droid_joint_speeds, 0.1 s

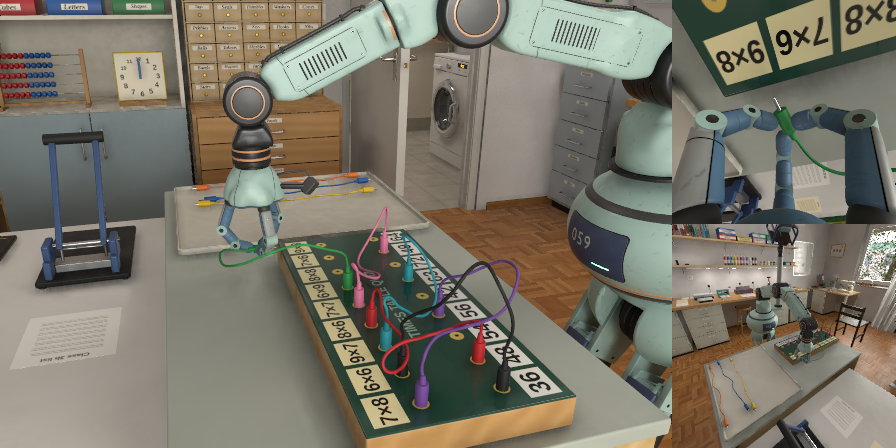R joints 7 64 46 0 64 -51, 669 -82 49, -1 -1 -100, 71 70 -1, 14, tips 0 -15 132, 15 8 131, -12 7 132. Torso joints 302. Base. Camera 768 777 436, -24 -90 -37, -96 26 0

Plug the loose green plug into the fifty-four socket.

[0.00, 0.07, 0.06, -0.01, -0.17, 0.01, 1.00, 0.000, 0.000, 0.000, 0.000, 0.000, 0.000, 0.000, 0.000, 0.000, 0.000, 0.000, 0.000, 0.00]
